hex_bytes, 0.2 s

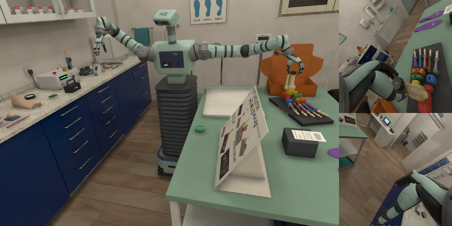R -474 204 1426, 0 100 0, -27 0 -96, 81, tips 13 -10 103, 18 89 104, 3 90 105. L 729 386 1238, 0 100 0, -76 0 65, 40, tips 12 -13 104, 18 -66 105, 4 -65 105. Base. Camera 600, -3 44 90, 100 8 0

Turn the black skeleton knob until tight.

8008008008008008000008008008008008008008008008008067FA7FF7EF7F83B381A800800800800800800800800800800800800
